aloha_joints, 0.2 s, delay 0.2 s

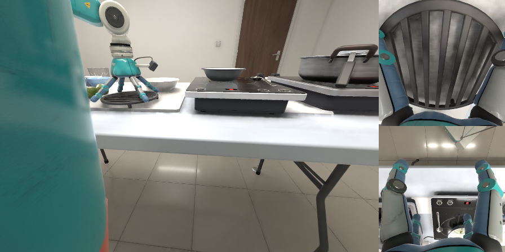R joints 111 12 -48 71 93 -115 -5, 413 70 979, 0 0 -100, 0 100 0, 126, tips 0 -73 123, 72 0 123, 0 72 123, -72 0 123. L joints 96 130 -108 129 -85 70 -69, 256 528 765, 0 1 -100, 11 -99 -1, 126, tips 0 104 100, 102 0 103, 0 -102 103, -104 0 100. Torso joints 259. Camera 138 71 876, 57 69 -44, 77 -63 0
[1.682, 2.274, -1.887, 2.251, -1.488, 1.226, -1.209, 1.00, 0.000, 0.104, 0.100, 0.102, 0.000, 0.103, 0.000, -0.102, 0.103, -0.104, 0.000, 0.100, 1.941, 0.204, -0.844, 1.233, 1.632, -2.009, -0.082, 1.00, 0.000, -0.073, 0.123, 0.072, 0.000, 0.123, 0.000, 0.072, 0.123, -0.072, 0.000, 0.123, 0.259]

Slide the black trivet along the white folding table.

[1.669, 2.161, -1.896, 2.241, -1.506, 1.178, -1.094, 1.00, 0.000, 0.105, 0.099, 0.106, 0.000, 0.097, 0.000, -0.106, 0.098, -0.105, 0.000, 0.099, 1.942, 0.202, -0.845, 1.228, 1.631, -2.008, -0.085, 1.00, 0.000, -0.073, 0.123, 0.072, 0.000, 0.123, 0.000, 0.072, 0.123, -0.072, 0.000, 0.123, 0.259]
